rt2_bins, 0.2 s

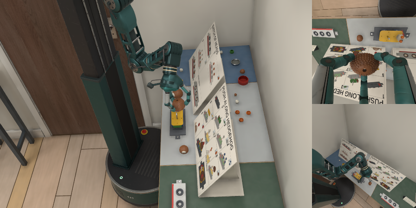R 365 -168 245, 22 -14 -97, 19 98 -10, 57, tips 0 -35 152, 32 19 152, -32 19 152. Base. Camera 807 -1140 1417, -33 59 -73, 92 37 -12

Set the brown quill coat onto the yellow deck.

0 137 145 94 136 135 128 183 128 128 128 128 128 128 128 128 128 128 128 128
